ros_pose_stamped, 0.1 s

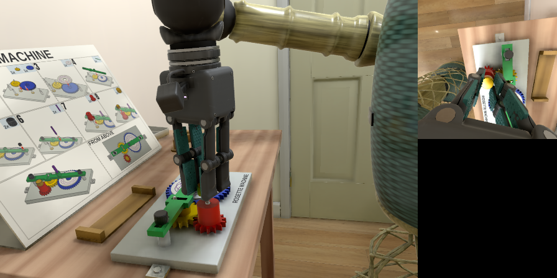R 432 350 89, 0 0 -100, 95 -31 0, 21. Camera 272 726 268, 36 -89 -29, -93 -35 -8
pose: {position: {x: 0.4322, y: 0.3503, z: 0.0889}, orientation: {x: -0.809, y: -0.588, z: 0.000, w: 0.001}}
gripper: {position: 0.0210}

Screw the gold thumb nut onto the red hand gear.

pose: {position: {x: 0.4323, y: 0.3503, z: 0.0853}, orientation: {x: -0.809, y: -0.588, z: 0.000, w: 0.001}}
gripper: {position: 0.0129}
